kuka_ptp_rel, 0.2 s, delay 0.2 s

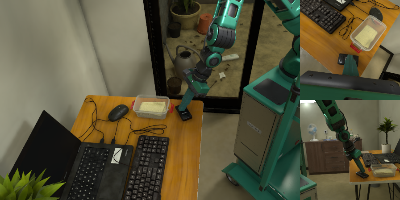R joints -29 39 61 128 34 -2 171, 440 488 38, 13 45 -88, 96 -27 1, 0. Camera -213 990 977, 61 -32 -73, -57 -81 -11

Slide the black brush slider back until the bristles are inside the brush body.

PTP_REL {A1 0.92, A2 -1.77, A3 0.96, A4 -0.19, A5 -0.57, A6 1.91, A7 0.11}
GRIP(0.2)
